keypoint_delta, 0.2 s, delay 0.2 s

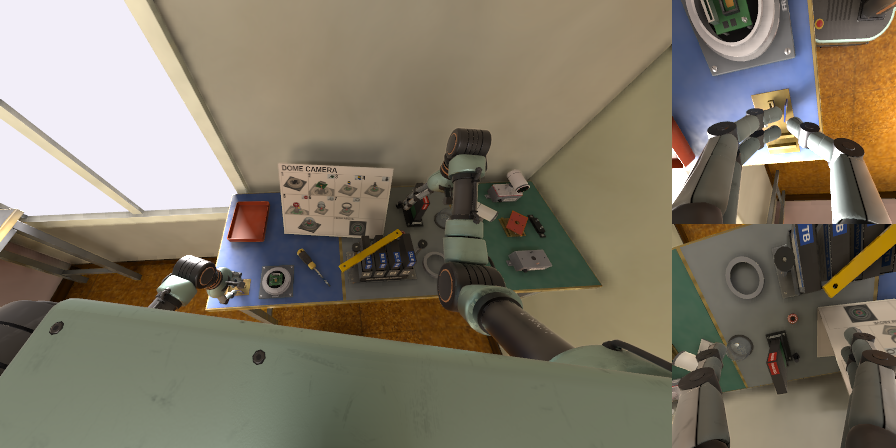R 301 578 419, 0 100 0, -99 0 12, 126, tips 0 -75 146, 12 74 147, -12 74 147. L -347 774 209, 2 100 9, -19 9 -98, 5, tips 0 12 143, 12 -10 145, -12 -10 145. Base. Camera 839, 0 85 52, 100 0 0

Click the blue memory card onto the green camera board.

R500500500 L501500500498501489502499511t500505502i500495502m500494502
